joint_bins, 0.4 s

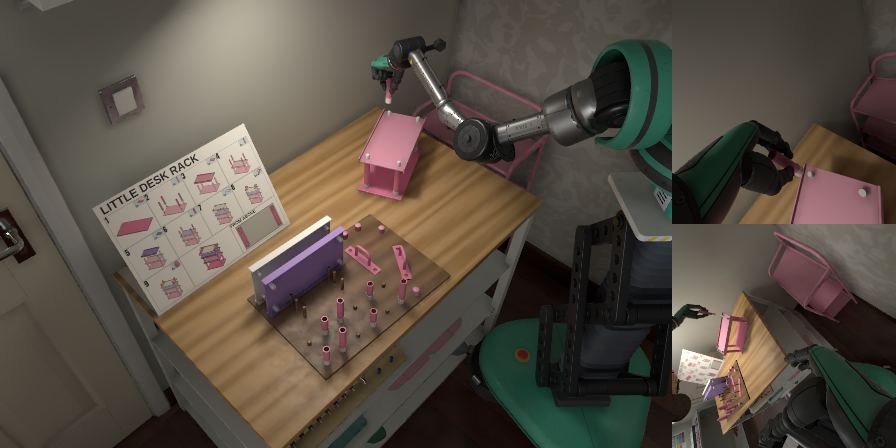R joints 8 55 -32 118 -81 56 -119, 306 -51 254, -49 86 -13, 64 26 -72, 96, tips 15 -12 123, 21 106 124, 4 106 125, -13 107 122, -28 104 102. L joints 23 40 12 71 31 -64 1, 532 577 216, 4 1 -100, -92 -38 -5, 7, tips 16 -38 123, 24 -60 125, 6 -60 124, -10 -43 56, -22 -42 51. Torso joints 380. Base. Camera -848 728 1152, 68 0 -74, -1 -100 -1

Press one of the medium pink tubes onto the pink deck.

128 128 128 127 128 128 128 255 128 128 128 128 128 128 128 128 128 128 128 128 128 128 128 129 125 126 122 125 135 127 0 128 128 128 128 128 128 128 128 128 128 128 128 128 128 128 128 128 128 128
